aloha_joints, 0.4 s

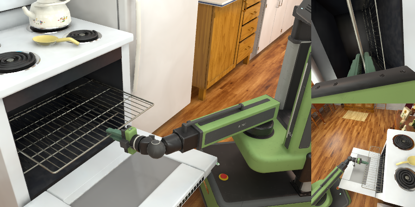R joints -22 55 -82 -68 -3, 760 38 601, 69 -71 -13, -9 9 -99, 12. Torso joints 135. Camera 736 1192 1451, -13 -84 -52, -99 15 1
[-0.391, 0.055, -1.428, -1.189, -0.054, 0.10, 0.135]

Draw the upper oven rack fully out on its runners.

[-0.452, 0.041, -1.424, -1.244, -0.046, 0.06, 0.136]
